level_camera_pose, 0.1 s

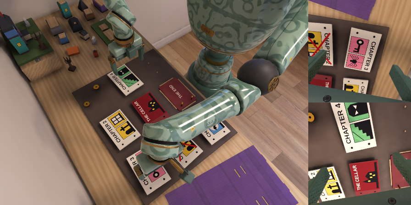R -101 642 550, 0 100 0, 78 0 63, 110. L 13 628 160, 0 100 1, -85 1 -53, 110. Base. Camera 823, 0 86 51, 100 0 0
R475661387500600500578500563110 L503657290500600501415501447110 B500500500

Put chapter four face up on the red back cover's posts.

R475665387 L503662290500600501415500447110
